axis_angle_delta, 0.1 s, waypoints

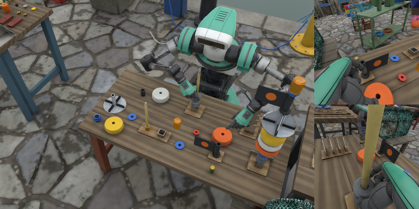R 463 -7 151, -35 36 -86, 71 71 1, 33, tips 15 16 124, 15 82 126, 6 45 63, -10 42 56, -22 42 51. L 607 256 183, -5 -48 -88, -100 9 0, 46, tips 15 -5 125, 15 -88 125, 6 -44 74, -10 -40 66, -21 -39 59. Base. Camera 1692 352 1523, -58 -30 -76, -44 90 -2

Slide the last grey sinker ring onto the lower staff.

right position: 0.0 0.0 -2.9; rotation: -0.51 -0.86 0.04 0.1; gripper: 1.7; thumb: 0.1 1.8 -0.3; index: 0.2 -1.8 -0.3; middle: 0.0 0.0 0.1; ring: -0.1 0.0 0.1; little: 0.1 0.0 0.0
left position: 0.0 -0.1 0.0; gripper: 4.6; thumb: 0.0 0.0 0.0; index: 0.0 0.1 0.0; middle: 0.0 0.0 0.0; ring: 0.0 0.0 -0.1; little: 0.0 0.0 -0.1
base: 0.0 0.0 0.0
